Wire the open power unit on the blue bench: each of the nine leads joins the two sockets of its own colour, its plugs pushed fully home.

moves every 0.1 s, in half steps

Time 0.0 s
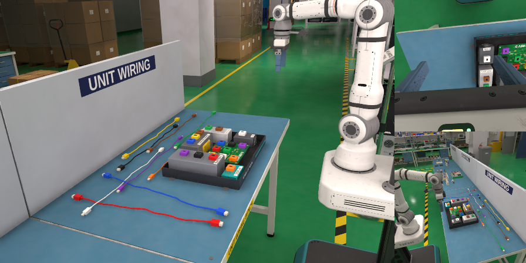C521 R586572621499600501461500408110e646515550

hold
R500494500
R500482500e500484500
R500466500e500466500
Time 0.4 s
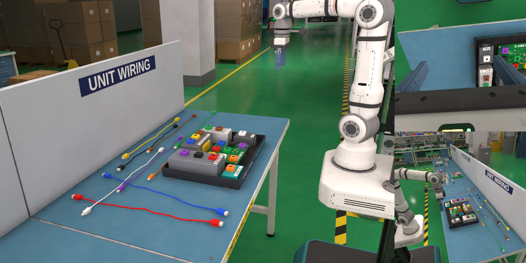C521 R586570621499600500461500408110e646514550

R500452500e500454500
R500446500e500454500
R500448500e500456500
R500454500e500456500
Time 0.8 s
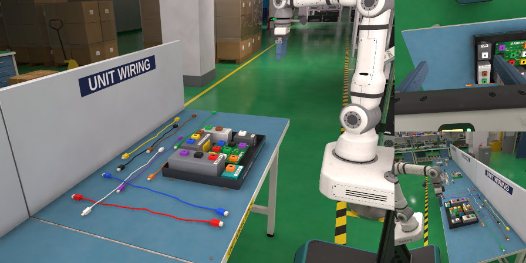C521 R586559621499600501461500408110e646505550

R500458500e500456500
R500456500e500456500
R500458500e500456500
R500462500e500456500
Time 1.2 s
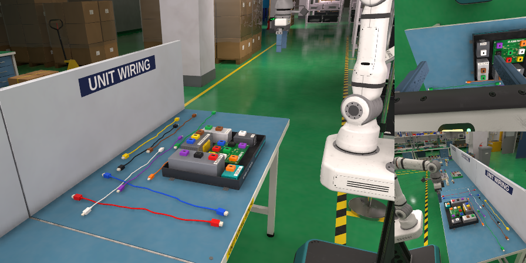C521 R586551621499600501461500408110e646496550

R500472500e500456500
R500484500
hold
hold
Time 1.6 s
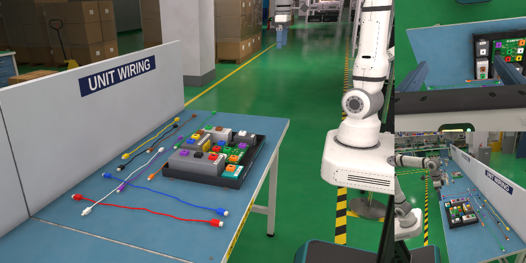C521 R586548621499600500461500408110e646491550

hold
hold
B501500500
B507500500
B517500500
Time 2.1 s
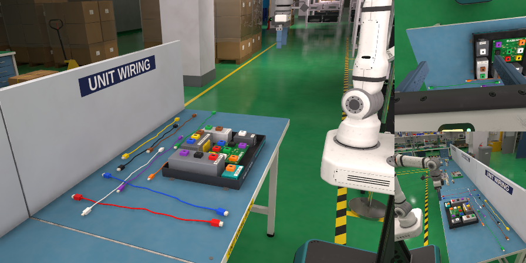C521 R586548621499600501461500408110e645491550

B529500500
B539500500
B544500500
B544500500
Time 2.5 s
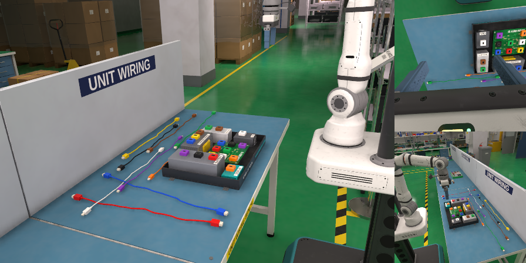C521 R572548627499600500461500408110e632491556

B539500500
B530500500
B518500500
hold
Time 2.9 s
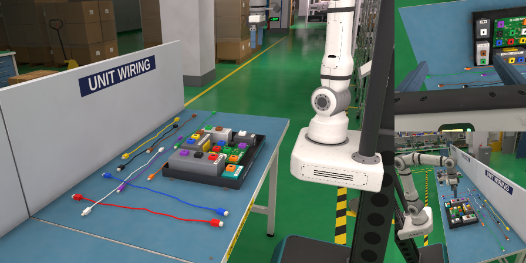C521 R561548632499600500461500408110e620491561

hold
hold
hold
R479518502498494496460
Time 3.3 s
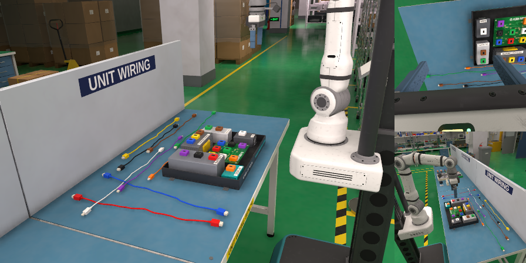C521 R560548632499600500461500408110e620491561

R458536502496486491460
R436564507494478485460
R426580509494472481460
R425592507495466478460
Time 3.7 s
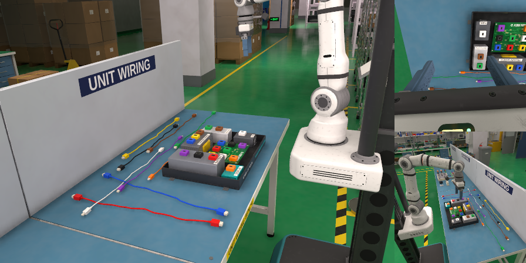C521 R549559633509600498473500404084e610492570

R423594508496464476460
R424594510496462474463
R424594510498460473500
R425594511499460472500
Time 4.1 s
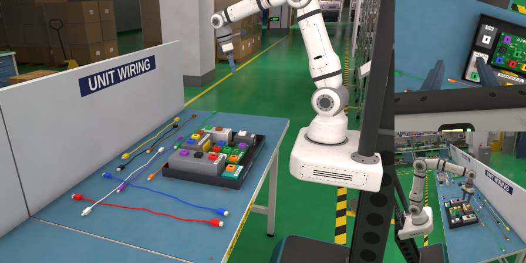C521 R534578635527596500500500400048e590498582

R425592511504458472500
R424592514506458472500
R422592515508458471500
R422592515508458473500
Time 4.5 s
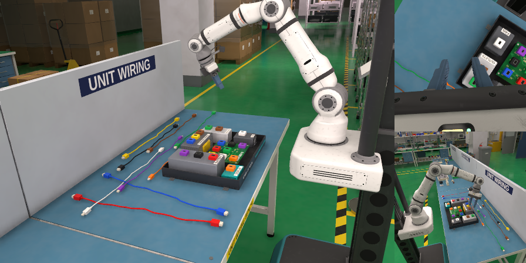C521 R518597638545588513528500404038e568511589

R420592515511458474500
R420592515512460478500
R421592517514462477500
R424596520515464479500
